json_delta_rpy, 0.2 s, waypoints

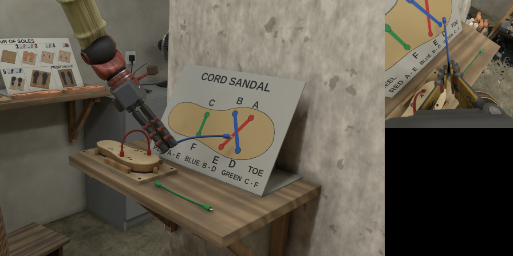R 614 7 102, 39 -47 -79, -72 -69 5, 5. Camera -31 -711 407, 69 67 -26, 71 -71 4

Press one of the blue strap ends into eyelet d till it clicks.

{"arm": {"position": {"x": -7.2, "y": 16.2, "z": 3.5}, "rotation": {"roll": -8.9, "pitch": -6.3, "yaw": 10.0}, "grip": 0.00}}
